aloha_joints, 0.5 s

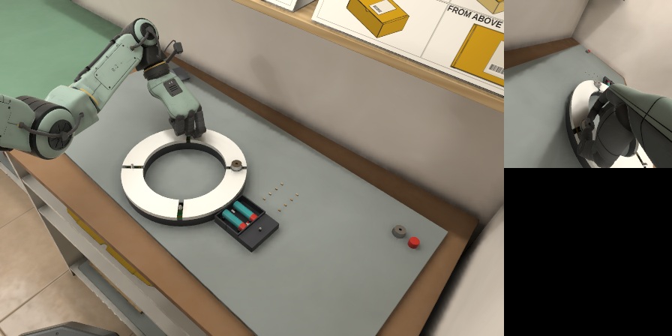R joints -22 35 64 -39 -112 103, 656 92 810, 0 -5 -100, -4 -100 5, 9, tips 22 36 128, 24 74 130, 8 54 76, -13 52 68. Torso joints 615. Base. Camera 168 -549 1510, 53 45 -72, 68 -73 5
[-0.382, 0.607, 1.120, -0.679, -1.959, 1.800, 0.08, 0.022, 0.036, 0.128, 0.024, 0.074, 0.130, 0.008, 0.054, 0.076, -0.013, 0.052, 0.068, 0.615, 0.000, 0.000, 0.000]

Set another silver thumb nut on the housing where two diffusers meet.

[-0.388, 0.509, 1.291, -0.707, -1.859, 1.559, 0.12, 0.022, 0.032, 0.128, 0.023, 0.078, 0.130, 0.008, 0.054, 0.076, -0.013, 0.052, 0.068, 0.615, 0.000, 0.000, 0.000]
